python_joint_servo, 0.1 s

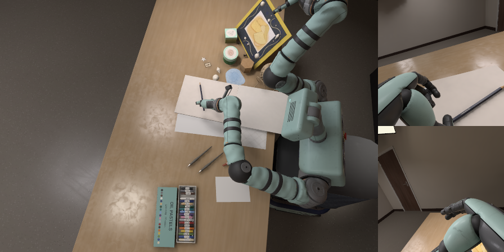R joints 157 15 33 92 -20 -148 91, 456 -353 1274, 89 5 -46, 5 -100 -2, 81, tips 13 -10 103, 18 89 104, 3 90 105. L joints 136 33 -85 86 -137 80 -87, 658 -132 836, 12 -47 -88, -97 -25 0, 21, tips 13 -16 91, 14 -62 91, 5 -37 61. Torso joints 21. Camera 592 469 1971, 10 -38 -92, -98 -20 -3
right.servo_j([2.738, 0.260, 0.580, 1.613, -0.343, -2.583, 1.595])
right.gripper.move(0.081)
right.move_thumb(0.013, -0.010, 0.103)
right.move_index(0.018, 0.089, 0.104)
right.move_middle(0.003, 0.090, 0.105)
left.servo_j([2.368, 0.569, -1.486, 1.505, -2.395, 1.401, -1.511])
left.gripper.move(0.021)
left.move_thumb(0.013, -0.016, 0.091)
left.move_index(0.014, -0.062, 0.091)
left.move_middle(0.005, -0.037, 0.061)
torso.move(0.021)

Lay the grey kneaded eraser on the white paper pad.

left.servo_j([2.288, 0.803, -1.422, 1.785, -2.358, 1.287, -1.542])
left.gripper.move(0.025)
left.move_thumb(0.013, -0.013, 0.090)
left.move_index(0.014, -0.066, 0.091)
left.move_middle(0.005, -0.037, 0.063)
